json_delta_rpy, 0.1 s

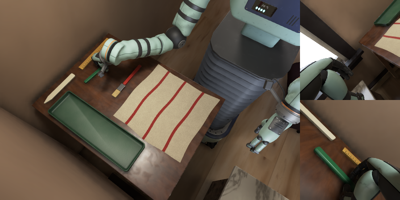R 454 -480 -3, 0 0 -100, -8 -100 0, 4, tips 15 26 90, 15 48 91, 5 37 59. L 430 143 131, 0 0 -100, -100 -1 0, 42, tips 13 -12 104, 18 -66 105, 4 -67 105. Base. Camera 742 -34 703, -37 -24 -90, -58 82 2

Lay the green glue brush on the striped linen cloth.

{"right": {"grip": 0.00, "middle": {"middle_x": 0.0, "middle_y": 0.0, "middle_z": -1.6}}}
